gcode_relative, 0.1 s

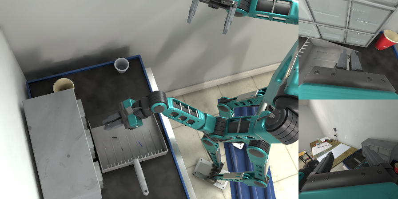R 395 125 475, -15 98 -9, 99 15 -6, 94. L 556 416 72, 60 59 -54, 70 -72 0, 13. Camera 359 765 1373, 8 -36 -93, -89 -45 10

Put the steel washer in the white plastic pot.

T2 G91 G1 X2.6 Y-21.6 Z5.9 A-0.4 B0.6 C-3.2 S10.7
